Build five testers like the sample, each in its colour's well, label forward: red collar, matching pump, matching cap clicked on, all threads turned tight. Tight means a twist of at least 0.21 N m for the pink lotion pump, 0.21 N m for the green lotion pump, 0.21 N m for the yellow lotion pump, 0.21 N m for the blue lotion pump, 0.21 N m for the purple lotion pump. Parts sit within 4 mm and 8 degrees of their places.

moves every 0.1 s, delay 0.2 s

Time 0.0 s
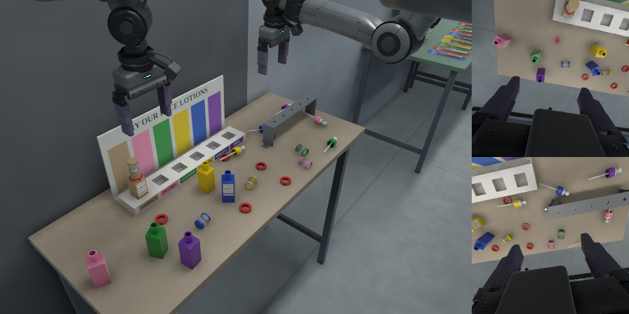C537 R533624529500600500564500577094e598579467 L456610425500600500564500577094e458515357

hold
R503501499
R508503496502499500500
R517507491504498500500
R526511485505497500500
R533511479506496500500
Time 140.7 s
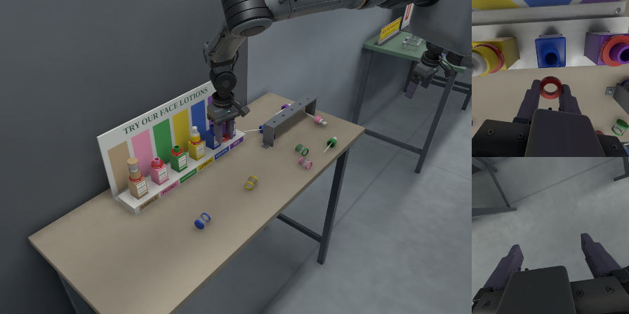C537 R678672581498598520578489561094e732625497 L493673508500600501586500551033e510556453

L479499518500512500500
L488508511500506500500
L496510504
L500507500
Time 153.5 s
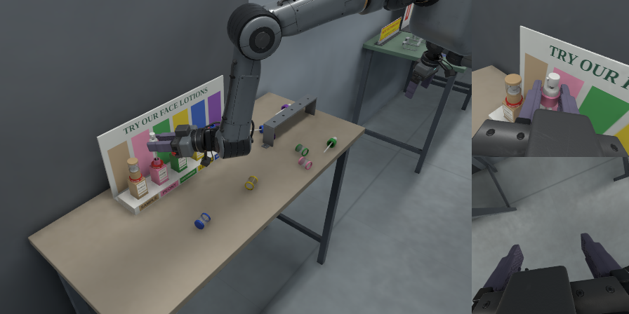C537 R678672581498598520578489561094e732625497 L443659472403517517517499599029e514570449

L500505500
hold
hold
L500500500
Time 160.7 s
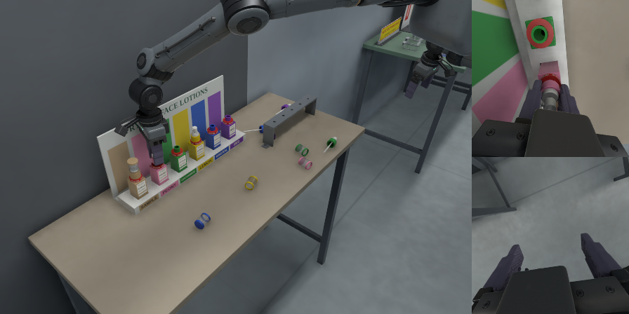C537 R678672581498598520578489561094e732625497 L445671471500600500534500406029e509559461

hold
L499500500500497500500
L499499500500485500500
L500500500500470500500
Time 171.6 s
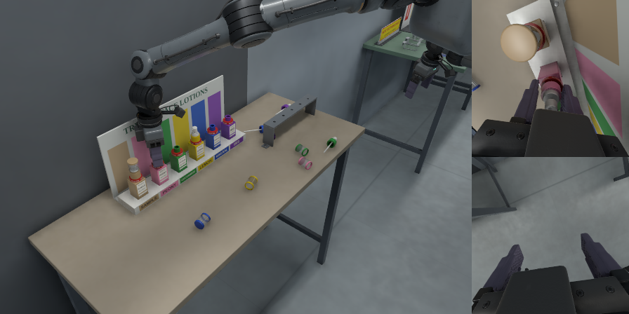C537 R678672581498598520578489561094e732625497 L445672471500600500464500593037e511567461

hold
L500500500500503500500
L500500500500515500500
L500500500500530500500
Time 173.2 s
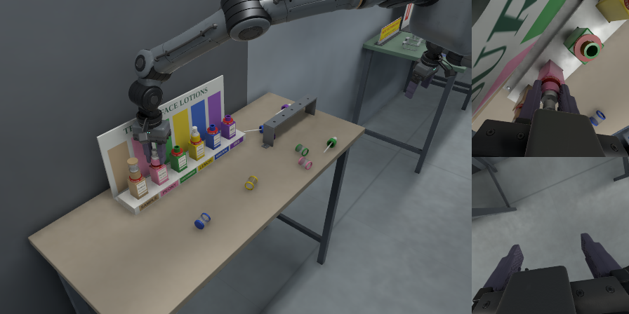C537 R678672581498598520578489561094e732625497 L445672471500600500592500461029e510562461

L501501499500556500500
L501501499499552500510
L501501499499533500508
hold
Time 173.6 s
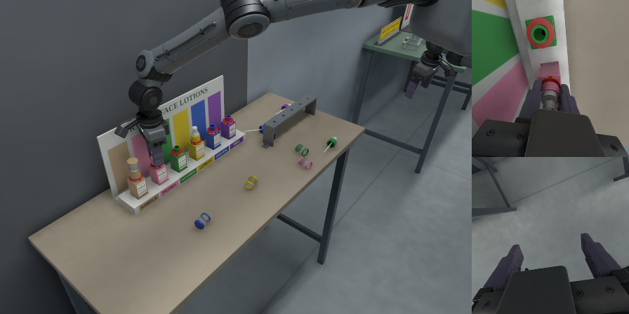C537 R678672581498598520578489561094e732625497 L445672471500600501534501406029e510561461

hold
L500500500
hold
L500500501500498500500
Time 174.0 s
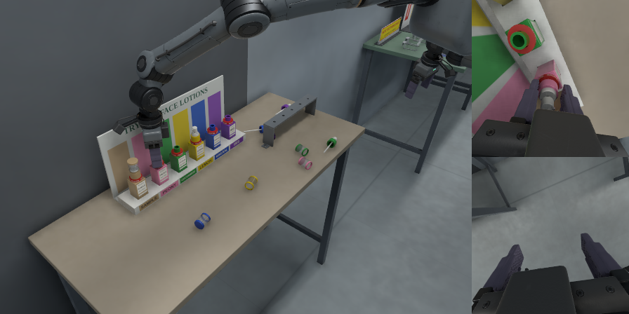C537 R678672581498598520578489561094e732625497 L445673471500600500524500403037e510561461

L500500501500485500500
L500500500500469500500
L500500500500456500500
L500500499500448500500
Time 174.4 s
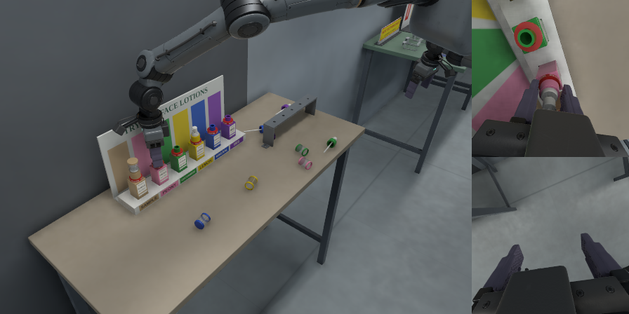C537 R678672581498598520578489561094e732625497 L445673471500600500546500411037e510562461

L500500500500445500500e500501500
L500500500500444500500
L500500501500444500500
L500500499500444500500
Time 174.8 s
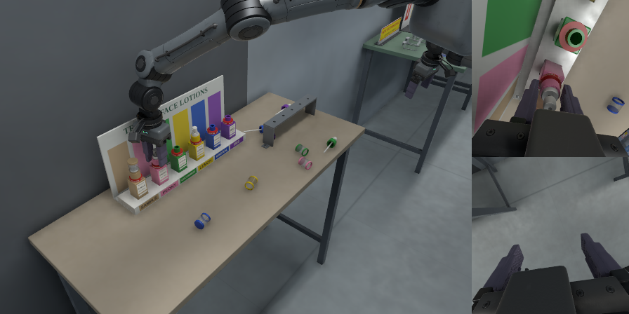C537 R678672581498598520578489561094e732625497 L445673471500600500596500473037e510562461

L500500500500444500500
L500500500500444500500
L500500501500444500500
L500500500500444500500
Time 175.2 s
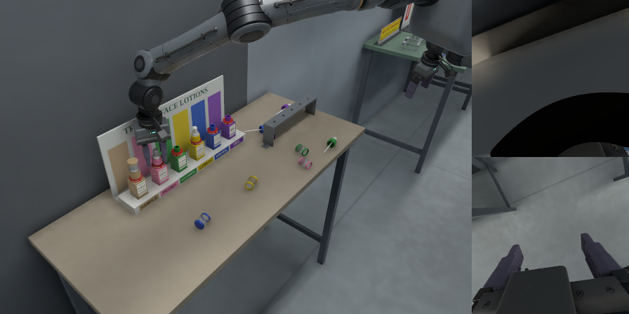C537 R678672581498598520578489561094e732625497 L445673471500600500584500555037e510565461

L500500500500445500500
L500500499500445500500e500501501
L500500500500444500500
L500500501501448500479
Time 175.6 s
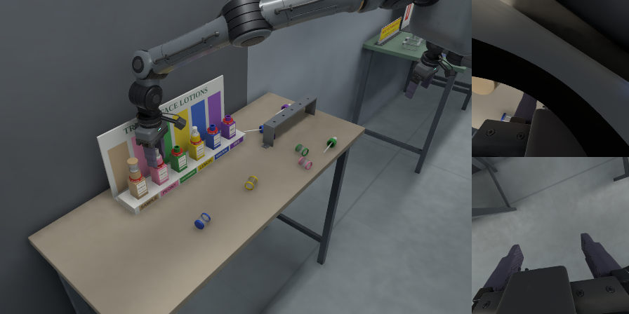C537 R678672581498598520578489561094e732625497 L445673471500600499514501599037e510566461

L501500500500467500500
hold
hold
hold
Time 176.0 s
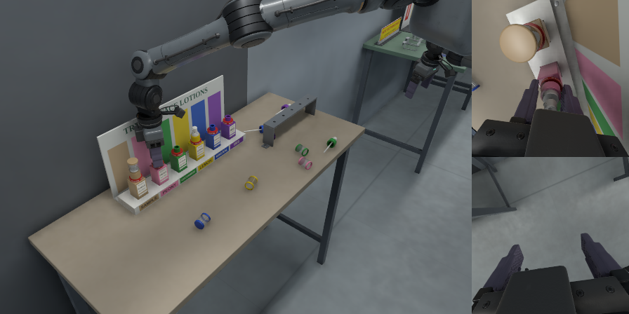C537 R678672581498598520578489561094e732625497 L445673471500600500464500593037e511567461

hold
hold
hold
L500500500500515500500
L500500500500532500500
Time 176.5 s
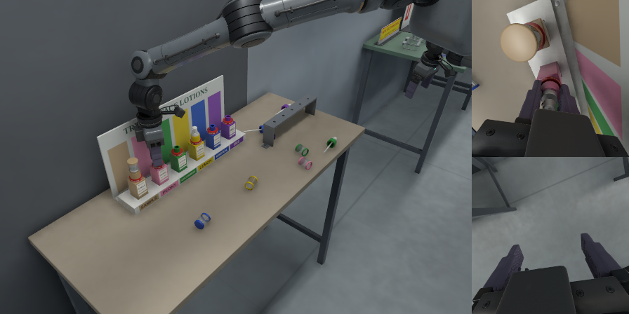C537 R678672581498598520578489561094e732625497 L445673471500600500465500594029e511567461

L500500500500544500500
L500500500500552500500
L500501499500556499500
L501501499500556499500
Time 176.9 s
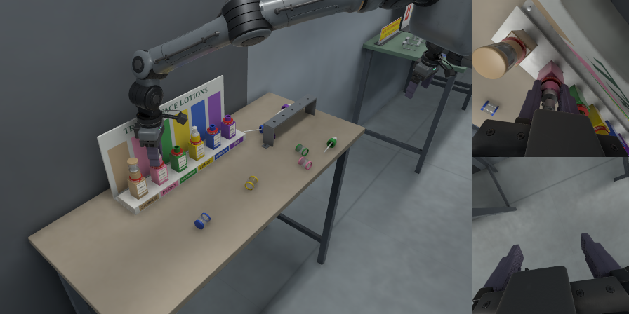C537 R678672581498598520578489561094e732625497 L445673471499600500526500597029e510566460

L501501499500556500500
L501501499500556500500
L501501499499556500500
L501501499499556500500
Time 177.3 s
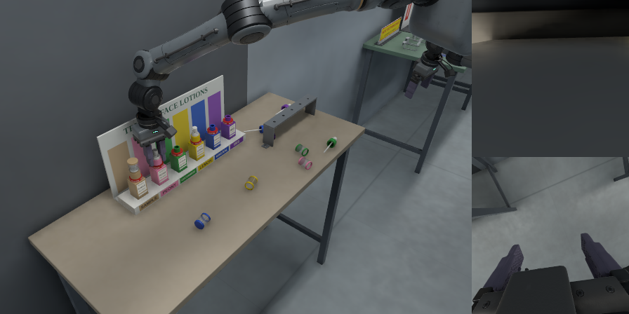C537 R678672581498598520578489561094e732625497 L445673471500600501590500544029e510565461

L501501499499556500500e498494502
L501501499499556500500
L500501499499556500500
L500501499499556500500
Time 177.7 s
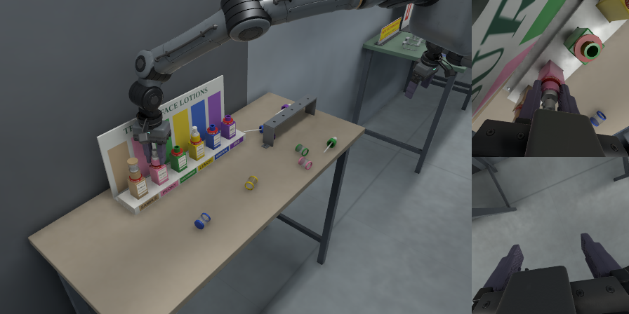C537 R678672581498598520578489561094e732625497 L445673471500600500592501461029e510562461

L501501499499556500500
L501501499499552500510
L501501499500532499508
L500501499499511499500
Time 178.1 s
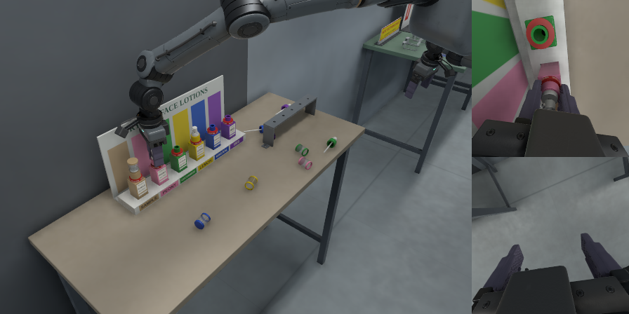C537 R678672581498598520578489561094e732625497 L445673471499600500533501406029e509561461

hold
hold
hold
L500499500500497500500
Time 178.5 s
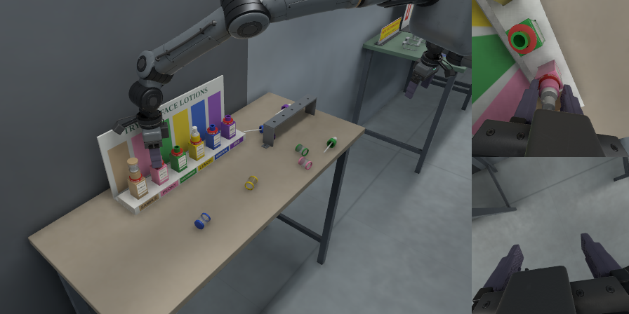C537 R678672581498598520578489561094e732625497 L445673471500600500524500403037e509561462

L500499500500484500500
L500500500500470500500
L500500500500457500500
L500500500500448500500
